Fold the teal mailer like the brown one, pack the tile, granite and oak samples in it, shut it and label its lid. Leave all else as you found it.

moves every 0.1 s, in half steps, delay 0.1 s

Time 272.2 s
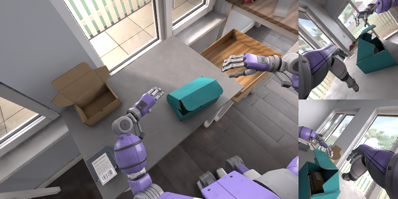C563 R564643346428568513433427511045t515518624i521580625m504576625r487577622e668661298 L482668330526586545441551437096t515512623i521394624m504394626r487394622e477659227

R438470453481508496500t500499500i500497500m500501500e462504539 L503552562469510514500
R430482454481508496500t500499500e434526534 L511552559470510516500
R421494459482508498500m500501500e411542527 L526546553470510516500
R415504462482508498500e396548520 L540538548469510514500
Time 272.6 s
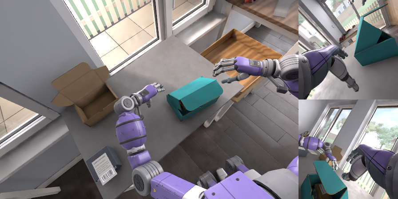C563 R549637336430572507432431525044t515517624i521576626m504577625r487577622e656663308 L484681343519596519431527433096t515512623i521394624m504394626r487394622e477652251

R415510460481508496500e390546509 L557526540469510514500
R425510459483508496500 L570516534469510514500
R452504471 L580510531469510514500
L577510525471510513500
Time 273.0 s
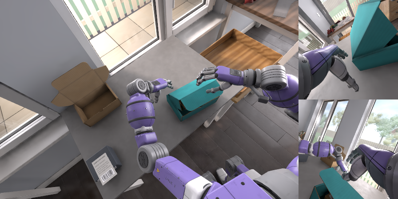C563 R534639328433574503432436536044t515517624i521576626m504577625r487577622e637671309 L497685350511599496425505435096t515512623i521394624m504394626r487394622e483647267

R498500498500500500500 L554504518481506510500
hold
hold
R500500500
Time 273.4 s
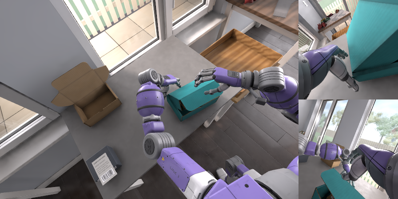C563 R534639327433574503432436536044t515517624i521576625m504577625r487577622e636671309 L503686352506599487423496437096t515512623i521394624m504394626r487394622e487644273

L502500500
L502500500
R502502502
hold
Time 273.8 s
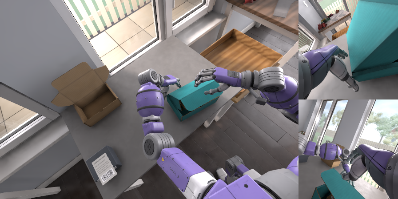C563 R534639328433574503432436536044t515517624i521576625m504577625r487577622e637671308 L504686351506599487423497437096t515512623i521394624m504394626r487394622e487645273

hold
hold
R501530494500502500500 L505500489500502498500
R502558486 L510500481
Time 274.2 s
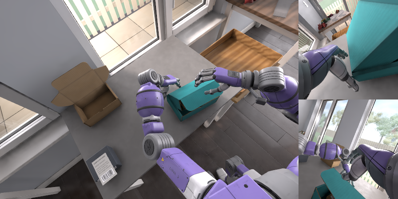C563 R534641328433574503432436536044t515517624i521576625m504577625r487577622e638672307 L504686351506599487422497437096t515512623i521394624m504394626r487394622e487645272

R504560483 L508500483
R505544489
R502542500
R497550506
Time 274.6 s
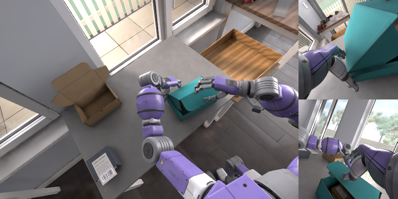C563 R535651325432574503432436537043t515518624i521576625m504577625r487577622e642674300 L505686349507599487422497437096t515512623i521394624m504394626r487394622e486646270

R493552513
R492546517
R490540519t499498500
R490532517t498498500
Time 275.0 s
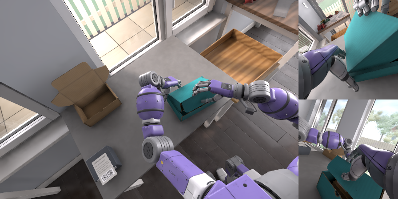C563 R534661328433574503432436537045t517516624i521577625m504577625r487577622e646675297 L505686349507599487422497437096t515512623i521394624m504394626r487394622e486646270

R492522515t497500500
R495514511t496500500
R498518502504500502500t496501500
R502524496509500505500
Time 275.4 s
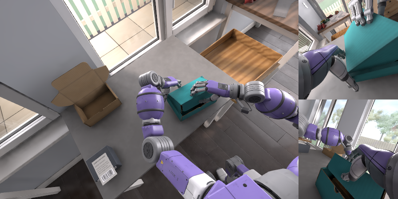C563 R533664330433574503432436537045t517516624i521576625m504577625r487577622e645674297 L505686349507599487422497437096t515512623i521394624m504394626r487394622e486646270

R505524491515500508500t496501500
R507522491515500508500t496501500
R514520498500502496500t496501500
R519518506484502486500t495500500
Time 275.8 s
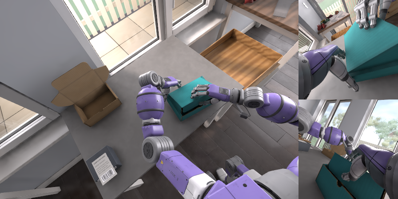C563 R534669329430571508434432533045t516517624i521578626m504577625r487577622e650675293 L505686349507599487422497437096t515512623i521394624m504394626r487394622e486646270

R515510506484500486500
R509506505i500496500m500499500
hold
Rt499505499i500497499r500496500
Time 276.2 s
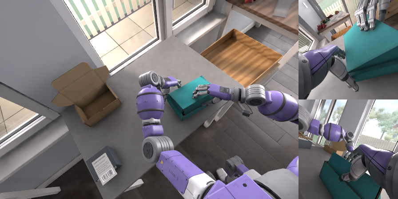C563 R536671329435576503431438537048t515515625i521579626m504578626r487577622e650674294 L505686349507599487422497437096t515512623i521394624m504394626r487394622e486646270

Rt500509499i500496499m500497499 Li500501500
hold
Rr500499500 L502500500
Ri499495500
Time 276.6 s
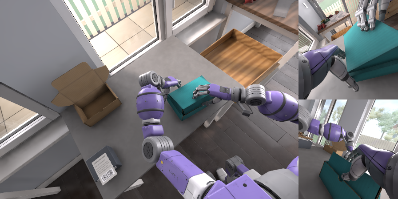C563 R536671329435576503430438537046t516517625i522579625m504578625r487574622e650674294 L505686349507599487422497437096t515512623i520397625m504394626r487394622e486646270

Li501497499
Rr500498500 Li502496499
Rt499506499i500496500 Li502495499
Rt498505499i500497500 Li502495498
R502502500499502494500t499502500i500498500m500499500r500499500
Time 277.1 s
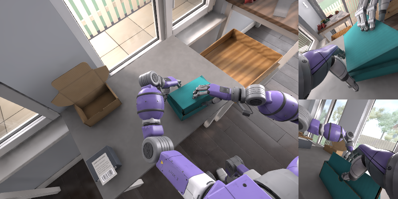C563 R536671329435576503430438537045t516518625i521578626m504578625r487574622e650674294 L505686349507599487422497437096t515512623i521395625m504394626r487394622e486647270

R504502500498502484500t500500501i499500500m500501500r500501500
R506502497499500478500t500499500i500501500 L498498504i502496499
R508504497499500476500t500498500i500502500m500502500r500502500 L495496513i502495498
R505506495497500476500t500497500i500501500m500502500r500502500 L485476512
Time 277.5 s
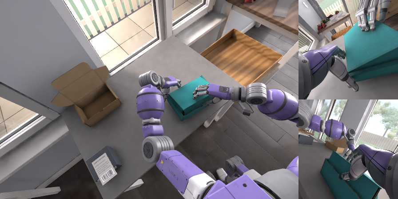C563 R538671329445583503423448538049t516517625i521581626m504580625r487576622e648674297 L505685350507599487422497437096t515512623i522393624m504394626r487394622e487646271

R503504494497502474500t500496500i500502500m500502500r500503500 L474444503i499501500
R501504492499502474500t500492500i500506500m500506500r500510500 L465418494
R501504492499502476500t499493500m500506500 L464414488i499502501
R501506492497502476500i499504499m500505500 L473432489
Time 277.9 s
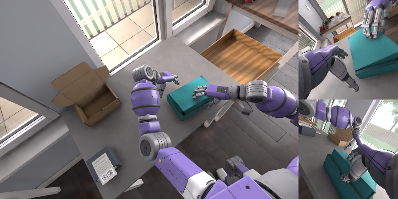C563 R539672327461592503416463539062t516510625i521587626m504587625r487585622e642673302 L499671349507599487422497437096t515512623i521393624m504394626r487394622e483639272

R499506494497504476500r500501499 L487466495
R497506494499502476500
R498506496499502478500m500499500
R498510496497502474500i501499500
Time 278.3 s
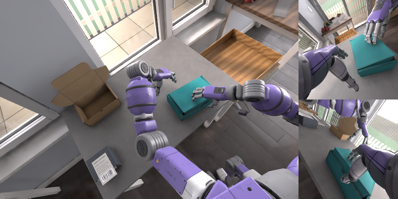C563 R539674326476597503412477541066t515508625i520589625m504590625r487586621e635672307 L497667348507599487422497437096t515512623i521394624m504394626r487394622e482637272

R496514496496504470500i501498500m500498500
R496514498499504472500i500498500m500497500
R498512498500502482500i500498501m500496501
R500512500499500490500m500496501 L500500500
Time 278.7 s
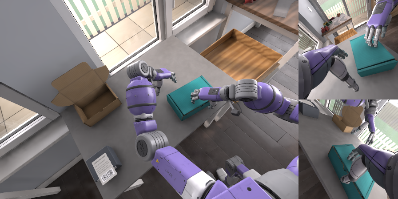C563 R539676326493600503410493544065t515508625i521587625m504590625r487586621e627671311 L497667348507599487422497437096t515512623i521394624m504394626r487394622e482637272

R500510500i500499500m500495500
R500508500
Rm500496500
Rm500496500
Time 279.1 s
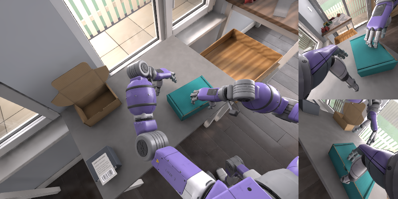C563 R539677326494600503410494543064t515508625i521585625m504588625r487586621e627671311 L497667348507599487422497437096t515512623i521394624m504394626r487394622e482637272

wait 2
R507480505500496498500t500503499i500494500m500494500r500495500 L474496467506486499500t500495501i500506501m500505499r500506500e466516448
R514458514500492496500t500508499m500489500 L448490432514472500500t500490501i500511501m500511499r500511500
R519452524499480494500t500508499i500495500m500495500r500495500 L433488409518466502500t500487501i500515501m500512500r500512500
R524464529499470492500t500504500i500495500m500495500r500495500 L437486409516466500500t500487500i500513500m500513500r500512500
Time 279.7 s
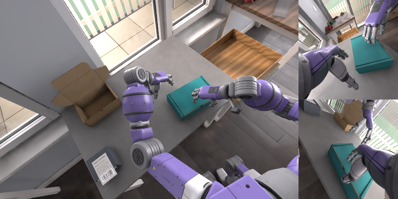C563 R541672328496600502408495540052t515513624i521580625m504580625r487581621e626667316 L490666340507600495431501428086t515504624i521403625m504403625r487402622e473643255

R529476539499466490500t500502500i500498500m500499500 L440488414514466500500t499488500i500512500m500513500r500512500
R531482543499464490500t500512499i500493500m500496500 L437488413516464500500t499488500i500512500m500512500r500512500
R531486541501464492500t500501500i500499500m500500501 L439490411516466500500t500488500i500512500m500512500r500512500
R531486539501464492500t500509499i500494499m500496500 L445492410516466500500t500490500i500505500m500505500r500506500
